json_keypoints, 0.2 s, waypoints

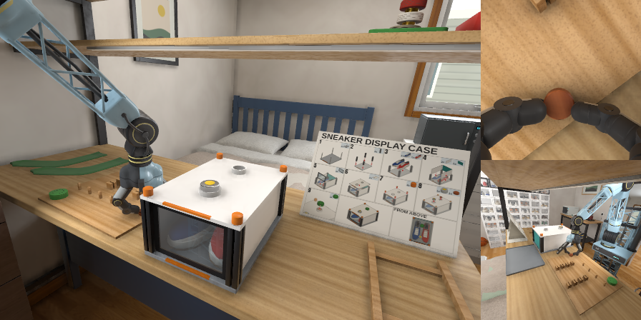R 582 -85 21, 16 12 -98, 60 -80 0, 24, tips 0 -27 158, 30 109 170, 0 21 160, -30 119 162. Base. Camera 23 -538 421, 91 26 -31, 29 -96 6
{"arm": {"points": [562.2, -99.1, 138.1, 568.7, -66.7, 20.6, 595.2, -102.5, 20.7], "thumb": [0.0, -27.0, 158.3], "index": [30.3, 108.6, 169.9], "middle": [0.0, 20.8, 160.4], "ring": [-30.3, 118.9, 162.0]}, "base": [0.0, 0.0, 0.000]}

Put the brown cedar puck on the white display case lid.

{"arm": {"points": [562.2, -99.0, 140.3, 573.2, -72.6, 22.8, 590.9, -96.5, 22.9], "thumb": [0.0, -23.1, 157.0], "index": [30.3, 109.6, 169.5], "middle": [0.0, 15.0, 158.3], "ring": [-30.3, 119.5, 161.6]}}
